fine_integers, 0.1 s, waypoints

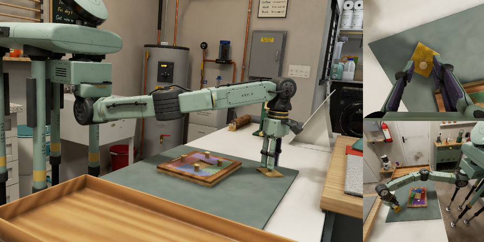R 867 152 53, 0 0 -100, -34 -94 1, 38. Base. Camera 1036 -868 360, -44 88 -19, 88 46 7
86697,15232,5303,30905,-5359,-8,3819,0,0,0

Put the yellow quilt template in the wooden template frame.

86711,15281,4096,30888,-5384,-1,3820,-36,-7,-1
